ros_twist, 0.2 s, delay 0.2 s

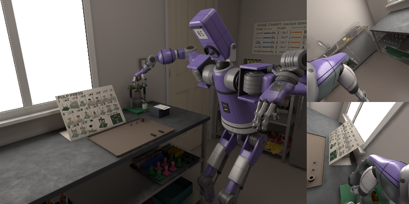R 291 -644 240, 0 0 -100, 91 -42 0, 43, tips 17 17 125, 24 75 125, 7 75 125, -10 43 56. L 329 452 322, 0 0 -100, -100 -9 0, 96, tips 15 12 123, 21 -106 124, 4 -106 125, -13 -107 122. Base. Camera 980 881 611, -44 -85 -29, -88 47 -3

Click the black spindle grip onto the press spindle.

right_twist: {linear: {x: -0.055, y: -0.204, z: 0.097}, angular: {x: -0.01, y: 0.02, z: -0.50}}
right_gripper: {position: 0.028}
right_thumb: {thumb_x: 0.000, thumb_y: 0.000, thumb_z: 0.000}
right_index: {index_x: 0.000, index_y: 0.000, index_z: 0.000}
right_middle: {middle_x: 0.000, middle_y: 0.000, middle_z: 0.000}
right_ring: {ring_x: 0.000, ring_y: 0.000, ring_z: 0.000}
left_twist: {linear: {x: 0.000, y: 0.000, z: 0.000}, angular: {x: 0.00, y: 0.00, z: 0.00}}
left_gripper: {position: 0.096}
left_thumb: {thumb_x: 0.000, thumb_y: 0.000, thumb_z: 0.000}
left_index: {index_x: 0.000, index_y: 0.000, index_z: 0.000}
left_middle: {middle_x: 0.000, middle_y: 0.000, middle_z: 0.000}
left_ring: {ring_x: 0.000, ring_y: 0.000, ring_z: 0.000}
cmd_vel: {linear: {x: 0.000, y: 0.000}, angular: {z: 0.00}}
